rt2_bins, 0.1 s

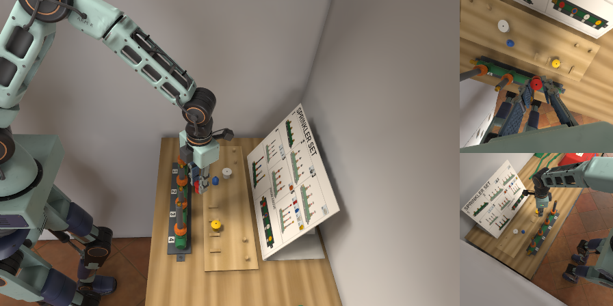R 512 26 164, 0 0 -100, 60 -80 0, 26. Base. Camera 507 -563 912, 10 69 -72, 100 -6 8

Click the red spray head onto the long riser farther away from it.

0 124 143 138 128 128 128 255 128 128 128
